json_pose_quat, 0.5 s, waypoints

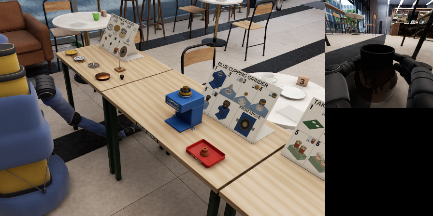R 434 -1073 70, 39 -92 -5, -92 -39 0, 81, tips 0 -55 177, 15 44 178, -15 53 178. Base. Camera -1712 -292 1683, 77 -34 -53, -39 -92 2
{"arm": {"position": [0.434, -1.073, 0.070], "rotation": [0.382, 0.603, -0.402, 0.574], "gripper": 0.081, "thumb": [0.000, -0.055, 0.177], "index": [0.015, 0.044, 0.178], "middle": [-0.015, 0.053, 0.178]}, "base": [0.000, 0.000, 0.000]}

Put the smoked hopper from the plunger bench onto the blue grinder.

{"arm": {"position": [0.418, -1.053, 0.177], "rotation": [0.503, 0.674, -0.254, 0.478], "gripper": 0.067, "thumb": [0.000, -0.038, 0.175], "index": [0.015, 0.033, 0.176], "middle": [-0.015, 0.032, 0.176]}}
